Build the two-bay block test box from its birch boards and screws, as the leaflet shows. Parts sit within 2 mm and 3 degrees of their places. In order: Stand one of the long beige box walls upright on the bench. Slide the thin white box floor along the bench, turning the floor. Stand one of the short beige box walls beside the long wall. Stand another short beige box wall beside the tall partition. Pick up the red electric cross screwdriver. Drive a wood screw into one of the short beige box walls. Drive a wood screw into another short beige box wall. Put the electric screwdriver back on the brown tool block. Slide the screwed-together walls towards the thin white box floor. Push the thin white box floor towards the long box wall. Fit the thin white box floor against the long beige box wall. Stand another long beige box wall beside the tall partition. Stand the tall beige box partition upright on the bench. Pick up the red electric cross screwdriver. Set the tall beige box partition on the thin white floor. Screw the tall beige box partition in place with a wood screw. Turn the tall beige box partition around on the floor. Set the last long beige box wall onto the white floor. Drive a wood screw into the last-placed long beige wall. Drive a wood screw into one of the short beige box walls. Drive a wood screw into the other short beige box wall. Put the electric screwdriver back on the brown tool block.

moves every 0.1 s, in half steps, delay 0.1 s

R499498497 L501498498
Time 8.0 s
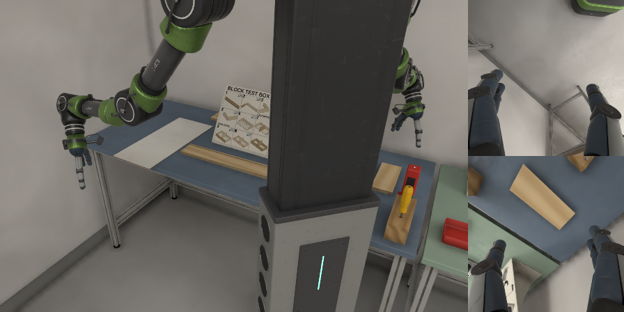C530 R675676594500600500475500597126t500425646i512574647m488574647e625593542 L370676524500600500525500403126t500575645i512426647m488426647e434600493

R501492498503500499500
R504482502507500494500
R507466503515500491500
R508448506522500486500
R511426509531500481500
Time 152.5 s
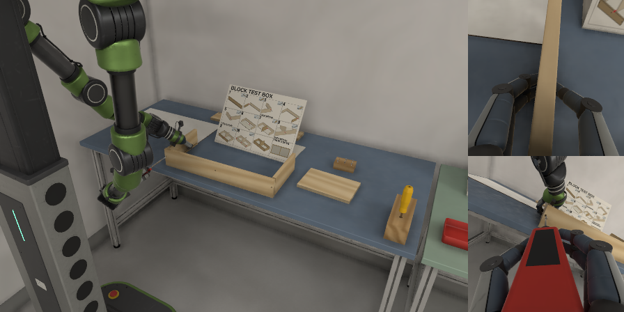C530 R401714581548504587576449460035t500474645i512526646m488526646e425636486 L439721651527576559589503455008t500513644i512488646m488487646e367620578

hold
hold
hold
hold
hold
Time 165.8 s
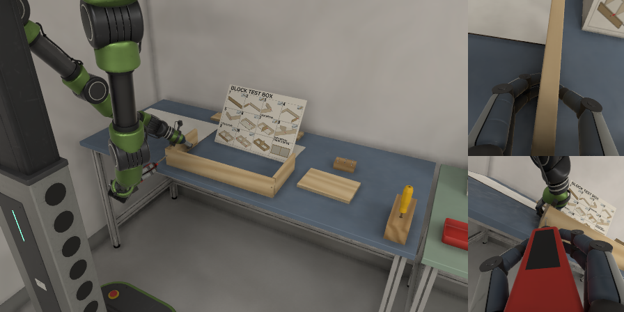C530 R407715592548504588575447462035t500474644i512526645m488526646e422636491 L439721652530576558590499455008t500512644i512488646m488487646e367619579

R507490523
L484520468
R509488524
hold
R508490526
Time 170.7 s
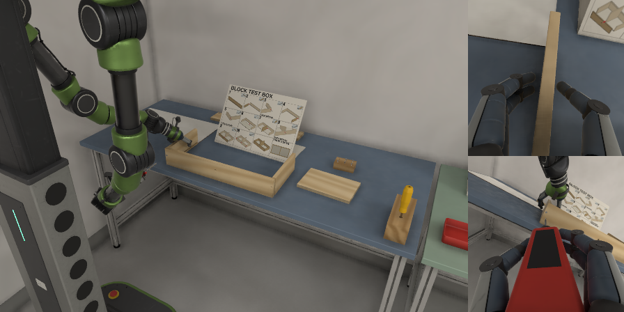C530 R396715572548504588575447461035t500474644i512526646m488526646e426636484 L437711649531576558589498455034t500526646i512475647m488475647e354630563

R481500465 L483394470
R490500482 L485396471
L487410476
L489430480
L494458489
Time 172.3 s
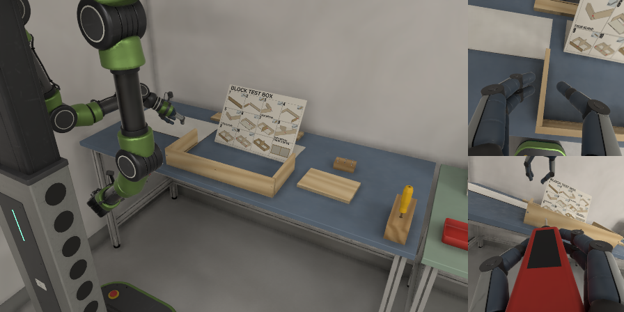C530 R409706566563503577572462442035t500474644i512526646m488526646e436636477 L433680642531576558589498455034t500526646i512475647m488475647e345635551

R617428493527544528500
R616426495527544528500
R618426496526544529500
R618426496524544529500 L498498499
R618426496524544529500
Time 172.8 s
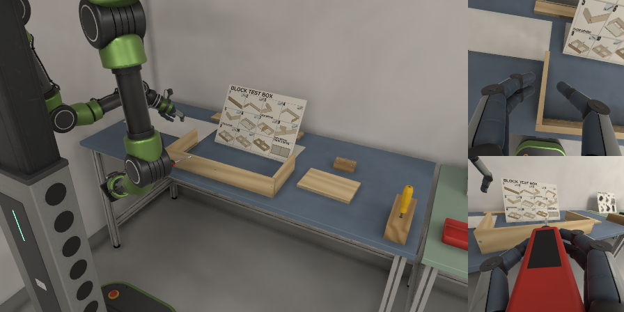C530 R435691565584507554554489417035t500474644i512526646m488526646e442634465 L433678642531576558589498455034t500526646i512475647m488475647e345635551

R618426496525544527500
R618426496527544528500
R618426496527544528500
R617426498525542527500
R611430497523540526500
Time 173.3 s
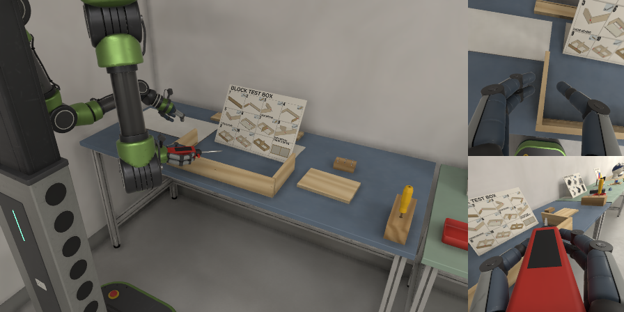C530 R461676564595519526524515404035t500474644i512526646m488526646e436633457 L433678642531576558589498455034t500526646i512475647m488475647e345635551

R602436498521536522500t500539479i500466486
R582446498518530519500
R562458499513522515500
R536474499509514509500
hold
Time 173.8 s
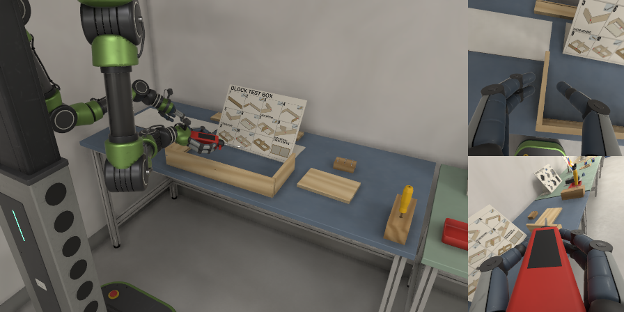C530 R481665563594532507497529404035t500474644i512526646m488526646e429633458 L433678642531576558589498455034t500526646i512475647m488475647e345635551

hold
hold
hold
hold
B505496500
B513490500
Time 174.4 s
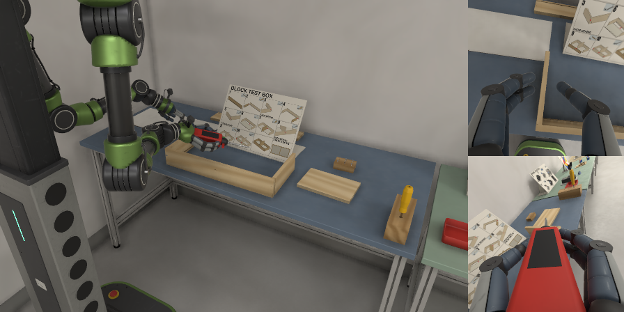C530 R482664563594532506496530405035t500474644i512526646m488526646e429633459 L433678642531576558589498455034t500526646i512475647m488475647e345635551

B522482500
L508502501 B531476500
R510504502 B539470499
B544465499
B548461500
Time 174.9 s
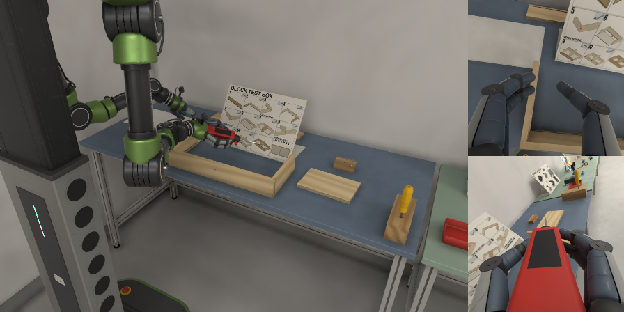C530 R500664570594532506496530405035t500474644i512526646m488526646e450633467 L451678649531575558589498455034t500526646i512475647m488475647e366635560

B551460500
B551460499
B550461499
B547463500
B543466500
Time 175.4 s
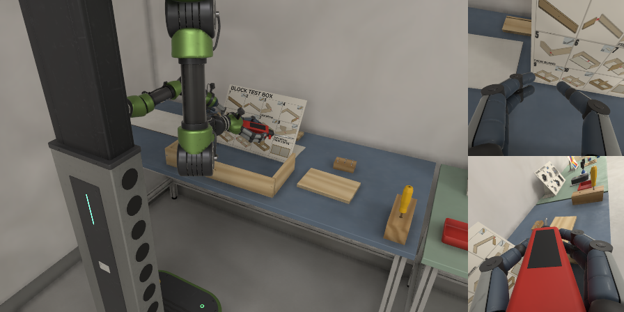C530 R533664584594532506495530405035t500474644i512526646m488526646e482633480 L484678662531576558589498455034t500526646i512475647m488475647e398635573

B537471500
B529477499
B520483499
B511491500
hold
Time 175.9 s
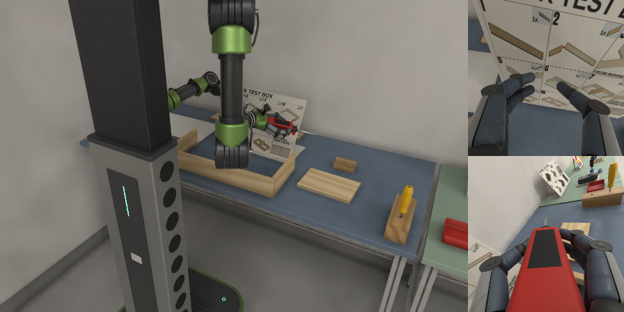C530 R553664591594533506495530405035t500474644i512526646m488526646e499633486 L504678670531576558589498455034t500526646i512475647m488475647e415635579

hold
hold
hold
hold
hold
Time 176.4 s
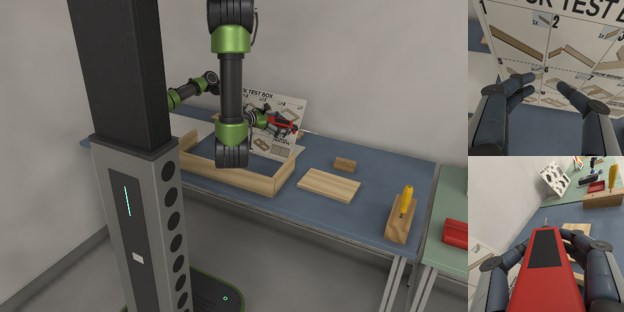C530 R551664591595532506495530405035t500474644i512526646m488526646e498633487 L503678670531575558589498455034t500526646i512475647m488475647e415635580

hold
hold
hold
hold
hold
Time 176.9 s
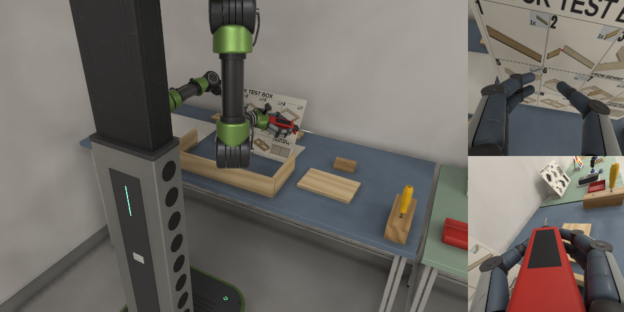C530 R552664591594532506495530405035t500474644i512526646m488526646e499633487 L504678670531576558589498455034t500526646i512475647m488475647e415635579

hold
R515500505506506507500
R533502510510514516500
R557506519517526525500
R575510527524534535500
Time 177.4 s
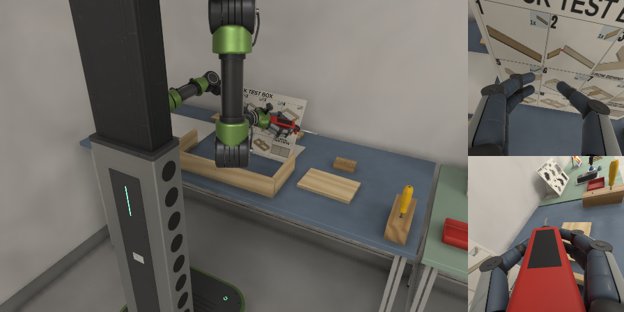C530 R556665592593537502489533406035t500474644i512526646m488526646e497634491 L504678670531576558589498455034t500526646i512475647m488475647e415635580

R594514536529540542500
R605516539533546548500
R614514540534548551500
R618514540536550551500
R619514538536550551500
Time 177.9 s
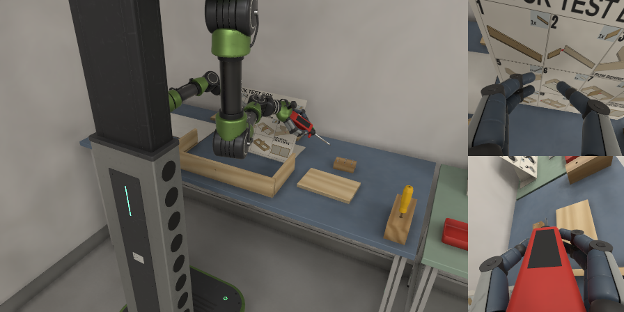C530 R577669600574566487449542425035t500474644i512526646m488526646e500636515 L504678670531576558589498455034t500526646i512475647m488475647e415635580

R619514538536550551500
R619514538536550551500
R619514538537550550500
R620516536537550550500
R616516535535548549500
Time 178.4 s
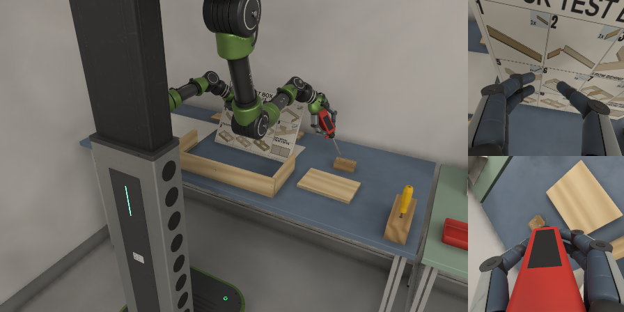C530 R602675609537592487412530462035t500474644i512526646m488526646e520629540 L504678670531576558589498455034t500526646i512475647m488475647e415635579

R607512531532544545500
R593508527530540540500
R574504520524532530500
R553502515518524523500
R529500509
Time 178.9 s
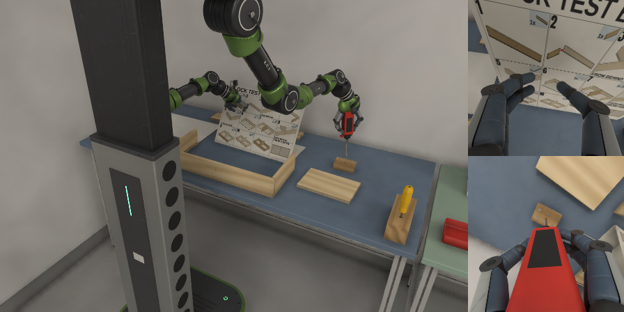C530 R623679616505600501400505495035t500474644i512526646m488526646e543613554 L504678670531576558589498455034t500526646i512475647m488475647e414635579

R512496503506506505500
hold
R496494498
hold
hold
